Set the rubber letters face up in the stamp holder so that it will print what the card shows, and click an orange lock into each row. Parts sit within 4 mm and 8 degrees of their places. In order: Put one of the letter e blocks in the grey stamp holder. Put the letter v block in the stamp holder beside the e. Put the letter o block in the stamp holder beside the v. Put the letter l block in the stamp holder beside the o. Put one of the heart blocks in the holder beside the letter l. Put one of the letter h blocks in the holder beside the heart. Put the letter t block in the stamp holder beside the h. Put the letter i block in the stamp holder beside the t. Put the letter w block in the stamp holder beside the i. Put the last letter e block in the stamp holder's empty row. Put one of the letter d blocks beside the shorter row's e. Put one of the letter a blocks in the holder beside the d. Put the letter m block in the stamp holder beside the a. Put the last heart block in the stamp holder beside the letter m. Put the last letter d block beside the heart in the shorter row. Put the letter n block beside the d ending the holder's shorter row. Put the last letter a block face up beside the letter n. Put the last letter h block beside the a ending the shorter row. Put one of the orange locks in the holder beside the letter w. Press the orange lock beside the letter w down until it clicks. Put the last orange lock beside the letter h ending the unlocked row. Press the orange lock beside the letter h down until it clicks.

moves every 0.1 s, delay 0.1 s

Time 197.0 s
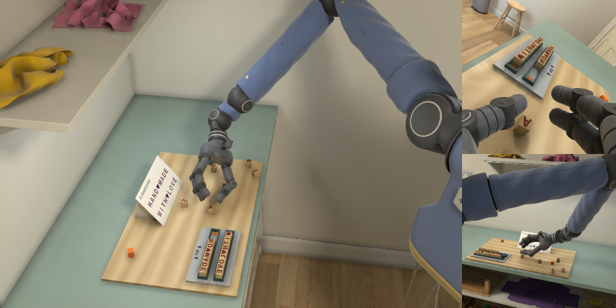C535 R489764577494549413415452479025t500475676i515523678m485523678e581637662

R502495498524483521500t500501500i500499500m500499500
R502496498524480519500t500500501i500499500
R502496498524479518500t500501500i500498500m500498500
R502497498524478516500t500501500i500499500m500499500
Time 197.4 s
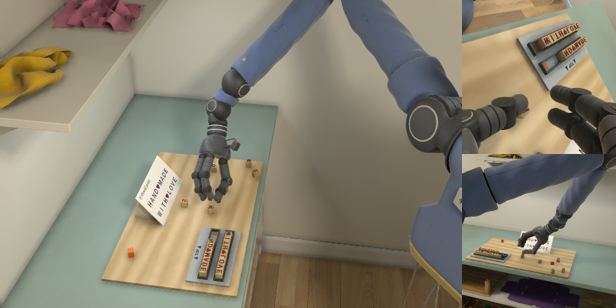C535 R489764577496574433443443441024t500476677i515522678m485522678e577619653

R502497497524476514500m500501500e478471475
R502497497523475512500m500501500e477477475
R501497497523474510500e478491483
R501498497523473508500e479507493
